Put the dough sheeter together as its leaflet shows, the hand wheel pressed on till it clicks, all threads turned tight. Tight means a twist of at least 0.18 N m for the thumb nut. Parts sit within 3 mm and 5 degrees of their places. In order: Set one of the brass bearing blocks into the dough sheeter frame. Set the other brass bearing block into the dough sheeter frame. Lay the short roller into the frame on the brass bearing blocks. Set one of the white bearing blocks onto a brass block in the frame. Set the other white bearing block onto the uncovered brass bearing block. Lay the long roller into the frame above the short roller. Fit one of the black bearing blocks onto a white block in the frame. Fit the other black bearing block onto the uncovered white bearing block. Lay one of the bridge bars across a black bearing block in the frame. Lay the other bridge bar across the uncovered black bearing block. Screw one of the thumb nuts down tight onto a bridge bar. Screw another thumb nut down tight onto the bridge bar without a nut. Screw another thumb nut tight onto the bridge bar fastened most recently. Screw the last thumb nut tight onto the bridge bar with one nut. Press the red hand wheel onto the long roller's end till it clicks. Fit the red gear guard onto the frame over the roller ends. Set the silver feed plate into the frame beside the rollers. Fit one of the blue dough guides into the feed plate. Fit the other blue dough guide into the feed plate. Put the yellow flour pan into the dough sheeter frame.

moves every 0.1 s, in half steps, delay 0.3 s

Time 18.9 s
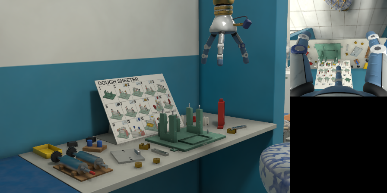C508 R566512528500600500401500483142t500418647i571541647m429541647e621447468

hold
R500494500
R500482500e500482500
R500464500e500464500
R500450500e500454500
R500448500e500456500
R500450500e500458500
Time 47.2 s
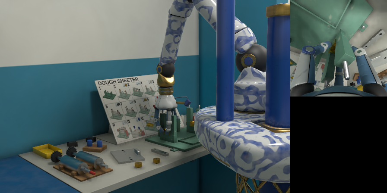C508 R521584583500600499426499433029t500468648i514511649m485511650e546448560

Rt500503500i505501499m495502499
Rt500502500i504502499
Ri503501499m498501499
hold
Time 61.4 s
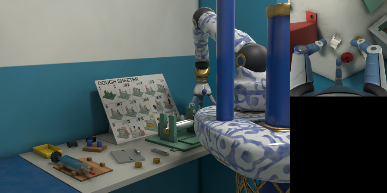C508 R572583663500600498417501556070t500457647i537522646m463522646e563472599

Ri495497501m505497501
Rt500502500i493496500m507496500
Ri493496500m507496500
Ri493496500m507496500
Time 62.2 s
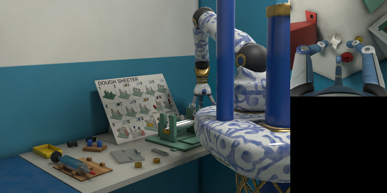C508 R572583663500600499417501556049t500462647i526515648m474515648e563472599

hold
hold
R501518499
R503536500
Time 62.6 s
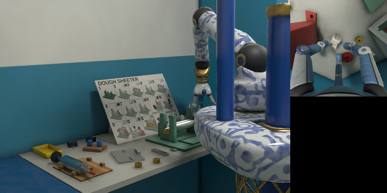C508 R572583663500600499417501556038t500462647i519511647m481511647e563472599

R501542501
R501536501
R501520499
R501508499
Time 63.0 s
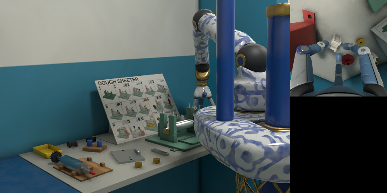C508 R572589663500600499417501556037t500462647i518511647m482511647e563475601

hold
hold
Rt500505503i496497501m504497501
hold
Rt500507502i496497501m504497501
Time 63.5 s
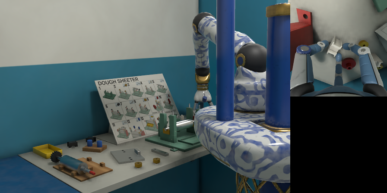C508 R573592663500600499417501556037t500462647i518511647m482511647e563477602

Rt500511499i495498500m505497500
Rt500512498i494497499m506497499
Rt500512498i494497499m506497499
Rt500513497i495495499m506496498
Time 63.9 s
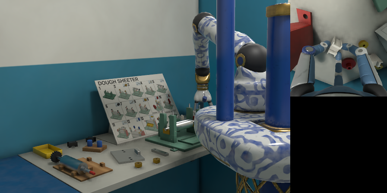C508 R573592663500600499417501556025t500470649i514508648m486508648e563477602

Rt500514496i495493498m506494498
Rt500516494i495492497
Rt500517493m505493498
Rt500518492i495492497m504493497
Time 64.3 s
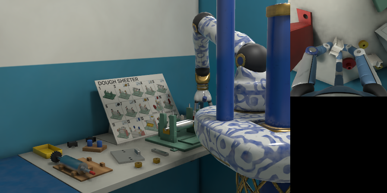C508 R573592663500600499417501556021t500475649i512509649m489510649e563477602

Rt500518492
R500494500
R499464499500498500500
R497430492500494500500
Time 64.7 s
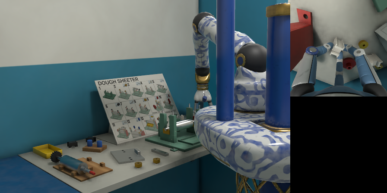C508 R573592663500600499417501556020t500477648i512511650m489511650e563476602

R490402470500478500500e494428452
R480394446500460500500
R467404420500442500500
R461422403499428499500
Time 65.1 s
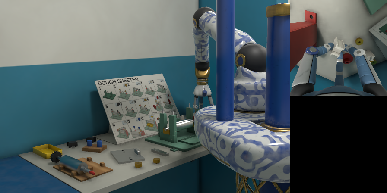C508 R571577659500600499412500547021t500477648i512511650m489512650e563467596

R458436394499422499500
R457438393499420499500
R458440391499420499500
R460444393499420499500
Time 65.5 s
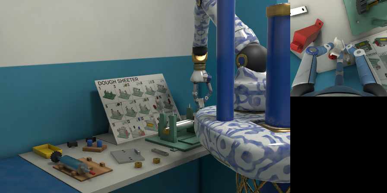C508 R564562642501600500400500506021t500477648i512511650m489512650e565448579

R458464394496420499500
R463490404496428499500
R474526438497454500500
R487548473500480500500
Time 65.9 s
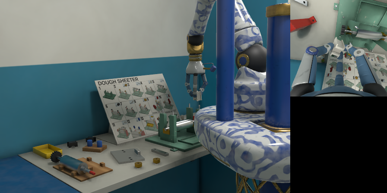C508 R556552620501600501413501451021t500477648i512511650m489512650e571436560

R497538494e479512516
hold
R501500499499500501500
hold
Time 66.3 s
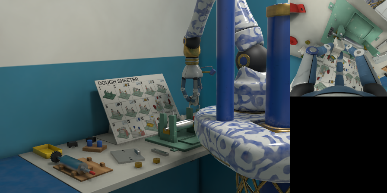C508 R553558612501600500425501434021t500477648i512511650m489512650e570436559

hold
hold
hold
hold
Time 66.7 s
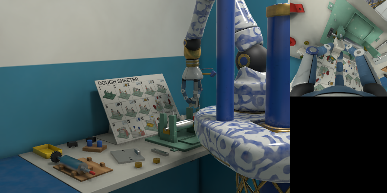C508 R553558612501600500425500434021t500477648i512511650m489512650e570436559

hold
R501502504490502507500
R504506507482502513500
R506506508486502511500
R503502503494500506500
hold
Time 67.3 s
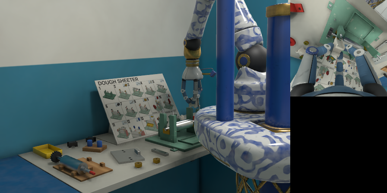C508 R553559612498600495424495435021t500477648i512511650m489512650e571437563

hold
hold
hold
hold
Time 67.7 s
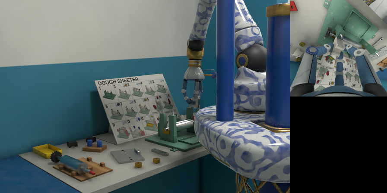C508 R553559613494599491425490435021t500477648i512511650m489512650e571438564

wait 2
R501504499499500501500
R501508499
R501512501
R501512501
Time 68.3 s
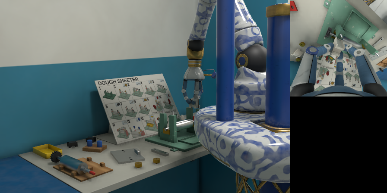C508 R553560612493599491425489435021t500477648i512511650m489512650e571438565

R500508500
R500504500
hold
hold
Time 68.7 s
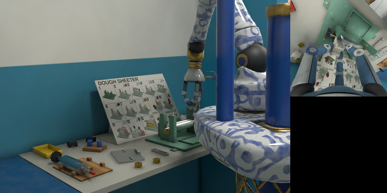C508 R553562613493599490425489435021t500477648i512511650m489512650e571439566

hold
R500518500
R500538500
R501550501
R501548501
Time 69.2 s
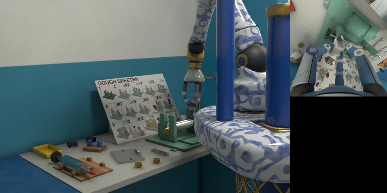C508 R553562613493599491425489435021t500477648i512511650m489512650e570439567

R503542500
R503534500
R500518500
hold
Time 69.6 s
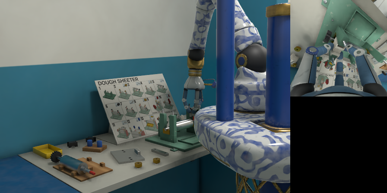C508 R553572613493599490425489435021t500478648i512512650m489512650e568444574

hold
hold
R501500501t500493499i504503500m496503500
Rt500495498
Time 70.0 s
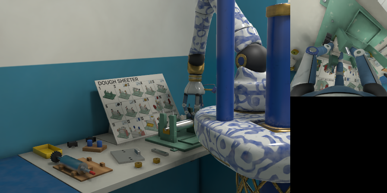C508 R553576613493599490425489435021t500478648i512512650m489512649e568445576

Rt500495498i505502500m495502500
Rt500492499i505501499m495501499
Rt500489501i506502500m494503500
Rt500488503i506503501m494503501
Rt500493504
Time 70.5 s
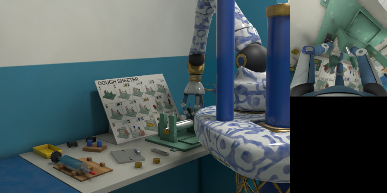C508 R553576613493599490425489435030t500473645i516514649m484515649e568445576

Rt500498503m498501501
Rt500502503
R500504500500500500500t500502503
R500502500
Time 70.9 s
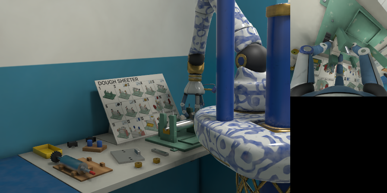C508 R553575613493599491425489435040t500471646i521517650m479518650e568445575

Rt500497502
R500494500t500493500
R500464500t500494498
R500428503500502500500t500494498
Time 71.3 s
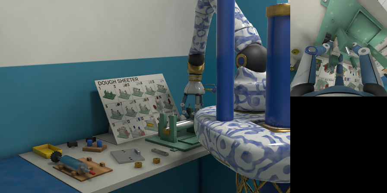C508 R553575613493599491425489435038t500474649i522517650m479518650e568445575

R499398516499516499500t500499498i501499499m498499499
R495388537496534499500t500502500i505500499m495499499
R492412568490560499500t500503500i506500499m494500499e493500493
R489448596487584499500i505500499m495500499
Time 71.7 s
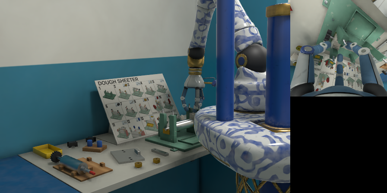C508 R553562614493599491422489438042t500468647i522517650m479517650e571439567

R486486610486598500500i503500499m498499499
R488512612487600501500i501499498m499499498
R489524610487600504500t500501500i500499498m501499498
R489528610487600507500i499499499
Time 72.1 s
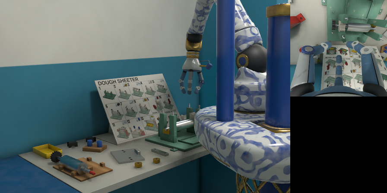C508 R551550634488599488401487497045t500471647i527516649m473516648e568443572

R489528610490602510500i499499499
R488530609493602510500e489564559
R486538608496600513500e489566554
R488554606497598514500e490570550
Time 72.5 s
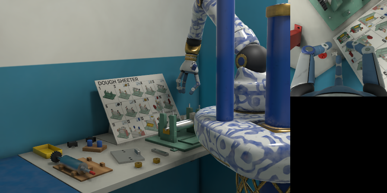C508 R548555654478597491419487556043t500472647i527515647m474515647e564456587

R492580591499584513500
R493598567501564510500
R496596538503536506500
R497576514503514503500
